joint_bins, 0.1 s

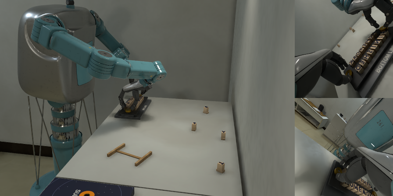R joints 78 22 -90 76 115 -98 -117, 386 -110 58, -16 4 -99, -97 16 17, 28, tips 15 25 124, 24 68 125, 6 69 125. L joints 35 45 -68 138 0 -79 64, 384 113 58, 16 -5 -99, -95 27 -16, 28, tips 15 -25 124, 24 -68 126, 7 -69 125. Torso joints 267. Base. Camera 762 -1433 564, -20 93 -32, 98 21 0

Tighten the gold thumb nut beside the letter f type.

136 116 111 124 126 122 104 75 128 128 128 128 128 128 128 128 128 124 109 128 119 111 98 142 75 128 128 128 128 128 128 128 128 128 127 128 128 128
